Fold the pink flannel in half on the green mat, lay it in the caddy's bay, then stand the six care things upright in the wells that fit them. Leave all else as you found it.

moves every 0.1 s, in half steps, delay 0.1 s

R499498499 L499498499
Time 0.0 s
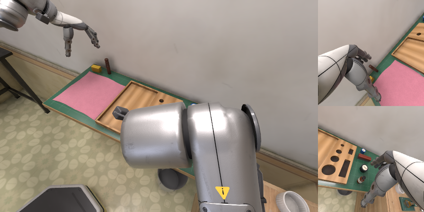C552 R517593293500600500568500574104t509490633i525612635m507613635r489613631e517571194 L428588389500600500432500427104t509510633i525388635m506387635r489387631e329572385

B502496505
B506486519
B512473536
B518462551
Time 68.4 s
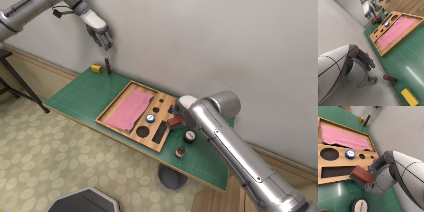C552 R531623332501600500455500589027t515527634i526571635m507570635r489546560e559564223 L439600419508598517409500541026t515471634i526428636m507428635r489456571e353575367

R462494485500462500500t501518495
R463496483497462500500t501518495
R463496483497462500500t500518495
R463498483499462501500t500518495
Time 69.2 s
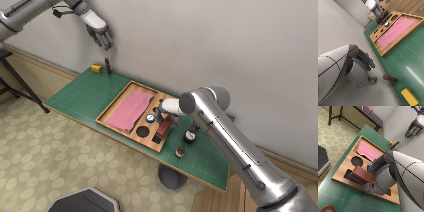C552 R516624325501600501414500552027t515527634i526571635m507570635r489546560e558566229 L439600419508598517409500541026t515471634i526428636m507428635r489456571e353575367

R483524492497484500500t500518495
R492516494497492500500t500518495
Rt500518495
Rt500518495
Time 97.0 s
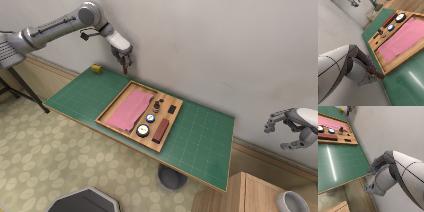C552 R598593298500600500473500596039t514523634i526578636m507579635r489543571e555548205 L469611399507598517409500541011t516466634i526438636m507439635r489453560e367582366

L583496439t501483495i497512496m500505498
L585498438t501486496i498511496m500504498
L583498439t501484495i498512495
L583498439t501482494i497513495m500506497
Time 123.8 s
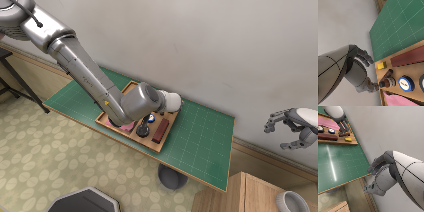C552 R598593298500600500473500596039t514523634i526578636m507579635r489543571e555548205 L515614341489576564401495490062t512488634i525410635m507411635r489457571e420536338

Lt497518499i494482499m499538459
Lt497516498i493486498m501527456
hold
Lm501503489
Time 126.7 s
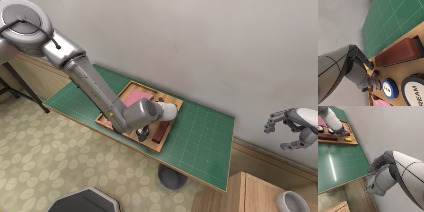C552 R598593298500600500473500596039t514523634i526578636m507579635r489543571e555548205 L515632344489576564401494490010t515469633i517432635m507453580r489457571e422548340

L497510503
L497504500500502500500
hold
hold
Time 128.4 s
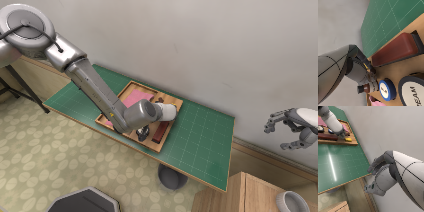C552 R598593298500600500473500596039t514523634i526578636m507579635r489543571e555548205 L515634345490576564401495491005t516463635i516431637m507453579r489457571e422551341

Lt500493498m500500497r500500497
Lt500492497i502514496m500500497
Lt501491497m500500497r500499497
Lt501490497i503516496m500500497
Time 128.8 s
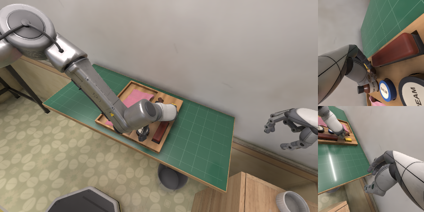C552 R598593298500600500473500596039t514523634i526578636m507579635r489543571e555548205 L516634345490576564401495491004t516463634i516431636m507453575r489457567e422551341

Lt501489497i503517495m500500497r500499497
Lt501488496i503518494m500500497
Lt501487496i503520494m500499497r500499498
Lt501487495i503521493r500499498
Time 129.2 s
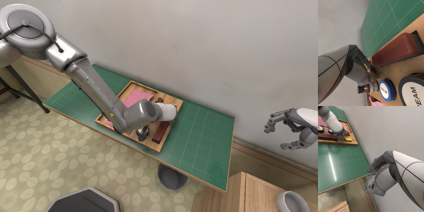C552 R598593298500600500473500596039t514523634i526578636m507579635r489543571e555548205 L516634345490576564401495491004t517462634i516431637m507453571r489455564e422551341

Lt501487495m500499498r500499498
L493502501t501485495i504522492r500499498
L493500501t501485495i504523492
L493496501497498500500t501484495m500500499
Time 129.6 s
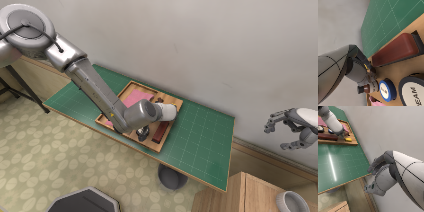C552 R598593298500600500473500596039t514523634i526578636m507579635r489543571e555548205 L516634345490576564401495491004t517462633i516432636m507451569r489454561e422551341

L496484501490498499500t502483494
L500470503483498497500t501485495i503518494
L506464506476494496500t501491497i502512496e486482509
L509464508470488493500t501492498i502510497e490488507
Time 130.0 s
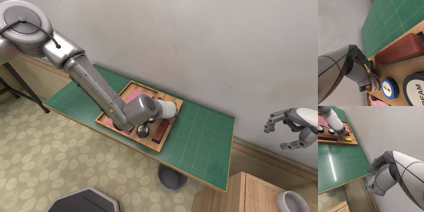C552 R598593298500600500473500596039t514523634i526578636m507579635r489543571e555548205 L515632345490581558401495490005t516463634i517434636m507451568r489454561e420549343

L511468511469482492500e490496507
L513472516470478493500t501490497
L513474516472478492500
L511474517472476489500
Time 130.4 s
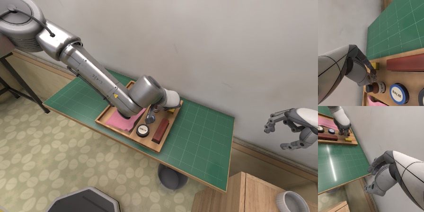C552 R598593298500600500473500596039t514523634i526578636m507579635r489543571e555548205 L518626347488592538402497479006t516465634i517434636m507451568r489454561e417547344

L509474520473476487500
L507476521476478487500
L506478520475478486500
L503480520476476484500
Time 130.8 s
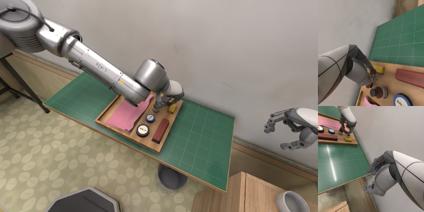C552 R598593298500600500473500596039t514523634i526578636m507579635r489543571e555548205 L521621351492598517407499463006t516464634i517434636m507451568r489454561e415548347

L500480523477476483500
L499480524477476483500e484510513
L497482523476478482500
L494482523477478480500
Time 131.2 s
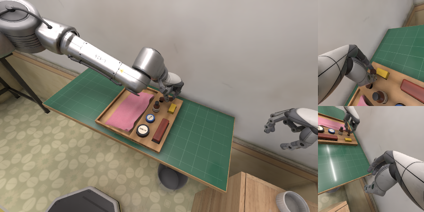C552 R598593298500600500473500596039t514523634i526578636m507579635r489543571e555548205 L523617355502600498415501447006t516464634i517434636m507451568r489454561e411551350

L489486523480476480500
L489486523480476480500
L487490521480478477500
L484490518482478476500
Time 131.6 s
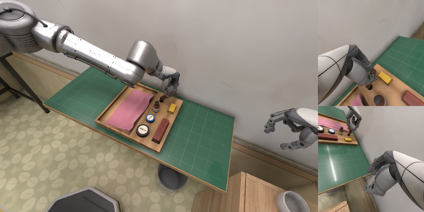C552 R598593298500600500473500596039t514523634i526578636m507579635r489543571e555548205 L522614359518597484426502433006t516464634i517434636m507451568r489454561e404555355

L483492517483476477500t503489497i501510497
L482494516483478477500t503489497
L482496513487482479500t503487496i501512496e470536516
L483498511489484480500t503489497i501510497
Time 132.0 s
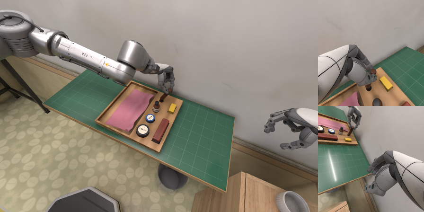C552 R598593298500600500473500596039t514523634i526578636m507579635r489543571e555548205 L520612363537590476439504421006t516464634i517434636m507451568r489454561e395563360

L483496509489482480500t503490498i501509498
L482498510489482480500t503488497i501511497
L482500507491482480500t503489497i501510497
L480502506491484480500t504488496i502513496
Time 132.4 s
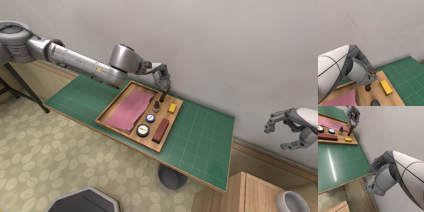C552 R598593298500600500473500596039t514523634i526578636m507579635r489543571e555548205 L517611366553581475451505413005t516464634i516433636m507451568r489454561e388571362

L479502504491482477500t503486495i502515495
L479502504491482477500t504484495i503516495
L482504501494484480500t504482494i503518494
L486502500496488484500t504481493i503520493e489538494
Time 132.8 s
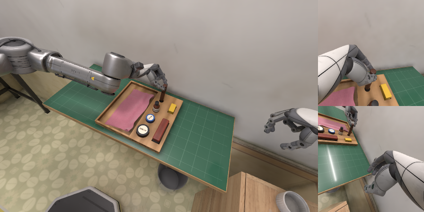C552 R598593298500600500473500596039t514523634i526578636m507579635r489543571e555548205 L514611367568570478464506407005t516463634i516433636m507451568r489454561e382584362

Le496520496
Lt504484495i503517495
Lt504490498i502511497
Lt503492498i501510497
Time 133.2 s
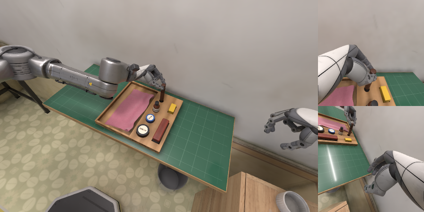C552 R598593298500600500473500596039t514523634i526578636m507579635r489543571e555548205 L513612368573565481469507405004t516463634i516433636m507451568r489454561e379590362

Lt503491498
L497502497499500501500t504491497
L499508496t504491497
L500508497500500503500t504490497
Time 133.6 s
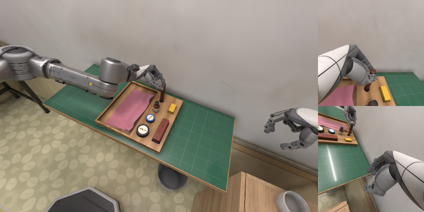C552 R598593298500600500473500596039t514523634i526578636m507579635r489543571e555548205 L513612368573565481469506405005t516464634i516433636m507451568r489454561e380590361

L499508499500500503500t504490497
L497508500t504490497
L496510499t504490497
L496510499t504491498
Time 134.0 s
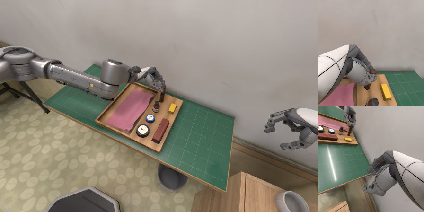C552 R598593298500600500473500596039t514523634i526578636m507579635r489543571e555548205 L513615367572567480469505405005t516464634i516433636m507451568r489454561e380590361

L497510497t504491498
L499510499t504491498
L497508500t504490497
L496506499t504490497i501509497
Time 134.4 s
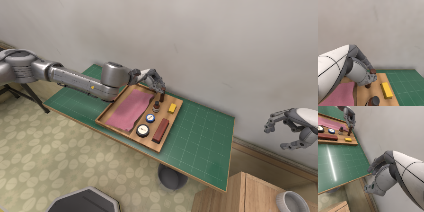C552 R598593298500600500473500596039t514523634i526578636m507579635r489543571e555548205 L513617367572567480469505405005t516464634i516433636m507451568r489454561e380593360

Lt504490497
Lt504491498
Lt504491498i501510498
Lt504491498
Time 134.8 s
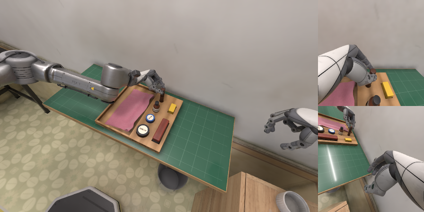C552 R598593298500600500473500596039t514523634i526578636m507579635r489543571e555548205 L513618367572566480469505405005t516463634i516433636m507451568r489454561e380593360

Lt502495499i501506499
Lt500500499i500501500
Lt500501500i500500499
L499500499t500501500i500499499
Lt500501500
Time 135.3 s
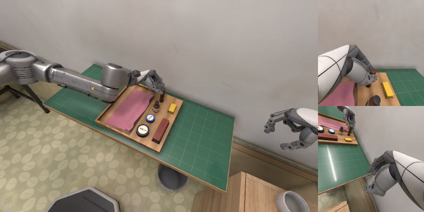C552 R598593298500600500473500596039t514523634i526578636m507579635r489543571e555548205 L513618367572566480469505405007t516465634i516431636m507451568r489454561e380593360

Lt500501500i500499500
Lt499504500i499495500
Lt499508500i500493500m500501505r500502505
Lt498511500i500491500r500503507
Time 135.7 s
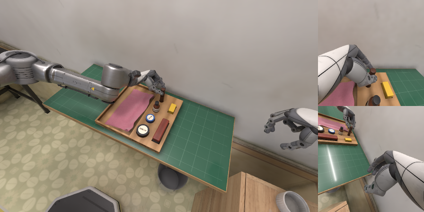C552 R598593298500600500473500596039t514523634i526578636m507579635r489543571e555548205 L513618367572566480469505405011t516467634i516428636m507452568r489454561e380594360

Lt498512500i500491500m499501509r500503507
Lt498509500i500492500m499500507r500501506
Lt499506500m500500506
Li500498500m500500503
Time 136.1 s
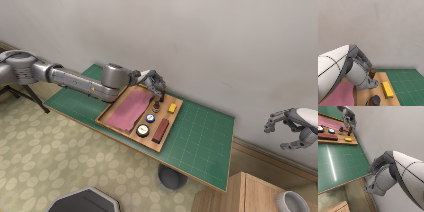C552 R598593298500600500473500596039t514523634i526578636m507579635r489543571e555548205 L513618367572566480469505405029t513480634i516417636m506453578r489457570e380594360

hold
Lm500500501
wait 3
L486476503e494478508
L475456506e482462516
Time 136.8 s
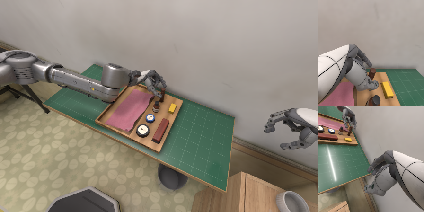C552 R598593298500600500473500596039t514523634i526578636m507579635r489543571e555548205 L513618367572566480469505405032t513482634i516416636m507453580r489457571e380593360

L465442504501500501500
L456438499500504506500
L443438486503510514500
L431442470507516524500
